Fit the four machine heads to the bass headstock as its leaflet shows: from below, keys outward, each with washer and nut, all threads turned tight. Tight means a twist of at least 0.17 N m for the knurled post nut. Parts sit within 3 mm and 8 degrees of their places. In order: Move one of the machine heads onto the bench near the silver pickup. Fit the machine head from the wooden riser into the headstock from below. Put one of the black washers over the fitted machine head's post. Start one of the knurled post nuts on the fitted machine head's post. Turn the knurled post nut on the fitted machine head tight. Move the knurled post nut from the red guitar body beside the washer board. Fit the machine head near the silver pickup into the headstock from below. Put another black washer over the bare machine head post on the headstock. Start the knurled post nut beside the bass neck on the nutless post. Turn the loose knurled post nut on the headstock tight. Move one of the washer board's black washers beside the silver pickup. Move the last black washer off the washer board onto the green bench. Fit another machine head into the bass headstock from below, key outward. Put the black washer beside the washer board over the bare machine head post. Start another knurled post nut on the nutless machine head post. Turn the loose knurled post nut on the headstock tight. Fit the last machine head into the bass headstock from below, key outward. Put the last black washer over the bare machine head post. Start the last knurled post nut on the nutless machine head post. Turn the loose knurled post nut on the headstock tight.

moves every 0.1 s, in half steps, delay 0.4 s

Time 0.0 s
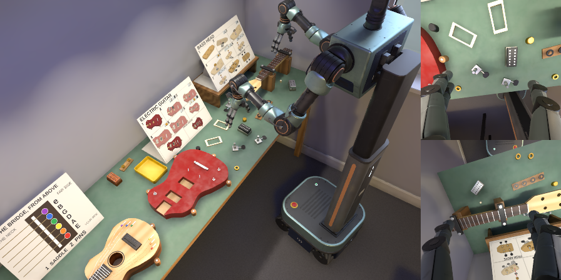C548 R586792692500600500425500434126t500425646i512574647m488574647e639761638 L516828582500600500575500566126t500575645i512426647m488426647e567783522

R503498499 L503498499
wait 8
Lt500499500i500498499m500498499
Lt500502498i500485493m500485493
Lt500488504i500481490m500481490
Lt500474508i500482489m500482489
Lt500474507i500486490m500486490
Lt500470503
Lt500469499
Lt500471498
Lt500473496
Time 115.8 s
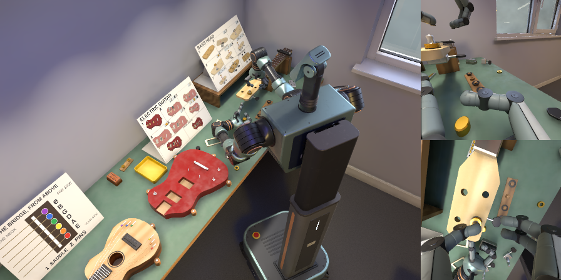C548 R546830643498600509597504475029t500476629i512523631m488523631e586797573 L537854611587506548547511413056t500472607i512398630m488400631e511822513

R521494481512472495500 L486464479501506509500
R512496489508480496500 L492478487500504506500
L496490492
hold
L503498499502500501500
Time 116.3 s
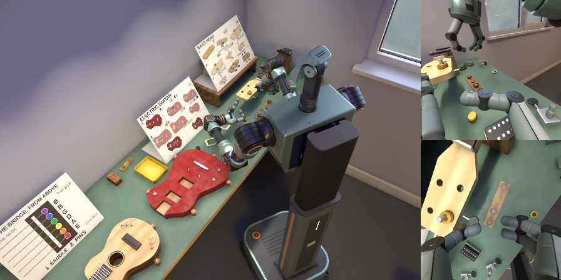C548 R559835637489597521599513493029t500476629i512523631m488523631e595814560 L529842604590515541539519410056t500472607i512398630m488400631e508824506

hold
hold
L501498498
hold
hold
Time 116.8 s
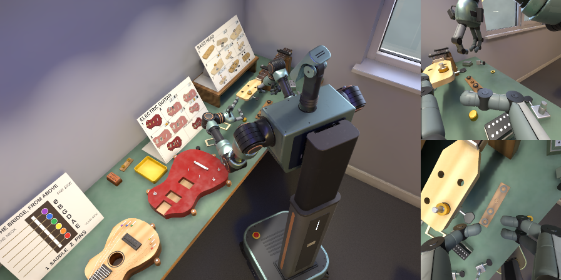C548 R561835636489597523599511502029t500476629i512523631m488523631e596815558 L528839602590518540536520409056t500472607i512398630m488400631e507825505

L500498500
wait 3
B498500503
B492500511
R501498498 B483501524
B473501537
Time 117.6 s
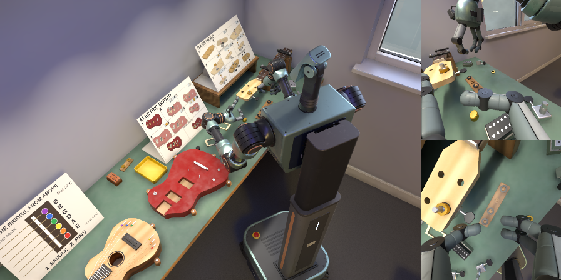C548 R561835636489597523599511502029t500476629i512523631m488523631e596815558 L528839602590518540536520409056t500472607i512398630m488400631e507824505

B464500548
B457500557
B452500565
B447499573
L502498501 B444498577
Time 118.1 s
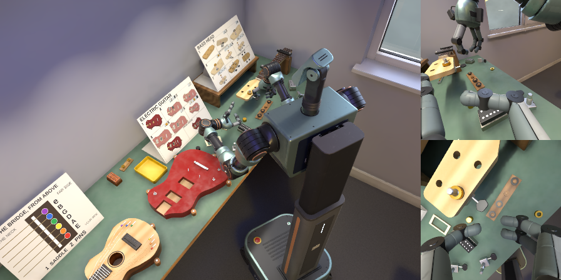C548 R551835627487597522599511510029t500476629i512523631m488523631e594815553 L521839590586518547544520412056t500472607i512398630m488400631e508825494

B444499577
B443499579
B446499575
B449499571
B453499564
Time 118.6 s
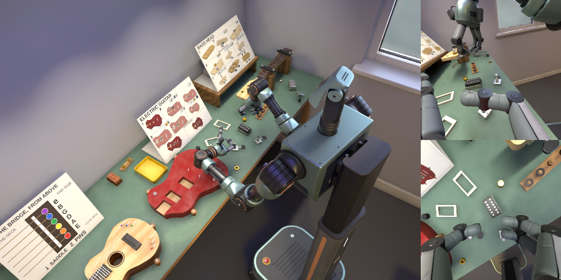C548 R528835590482597518593511535029t500476629i512523631m488523631e588815531 L508839547572517568565521426056t500472607i512398630m488400631e519825454

B460499555
B467500546
B477501533
B486501520
hold
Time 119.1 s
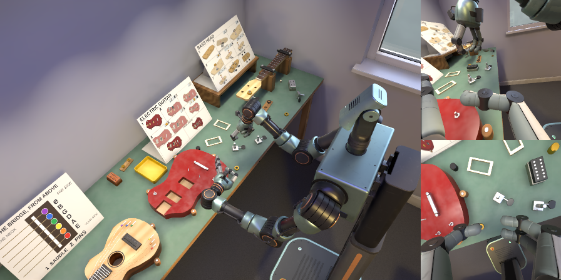C548 R515834549478597513581511558029t500476629i512523631m488523631e588815507 L507839502552517584581521446056t500472607i512398630m488400631e542824414

hold
hold
hold
hold
hold
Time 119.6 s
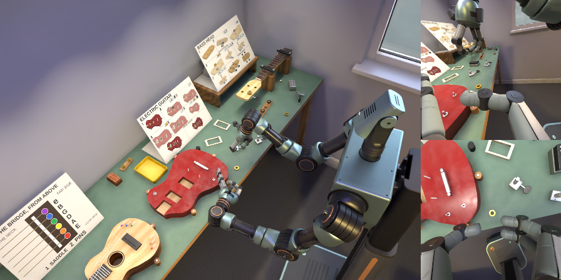C548 R513835534477597511576511565029t500476629i512523631m488523631e589815497 L509839487544517588586521453056t500472607i512398630m488400631e554824400

hold
hold
hold
hold
hold
